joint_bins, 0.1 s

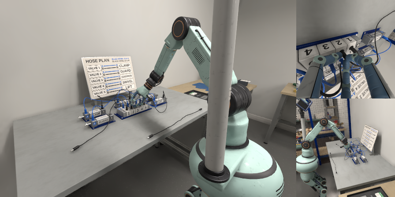R joints 9 32 107 71 40 -129, 538 60 928, 33 55 -77, 37 67 64, 8, tips 0 -18 147, 7 5 144, -7 6 144. Torso joints 279. Base. Camera -211 589 1321, 70 -62 -36, -66 -75 3

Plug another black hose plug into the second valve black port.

127 126 128 126 128 131 14 128 128 128 128 128 128 128 128 128 128 128 128 128
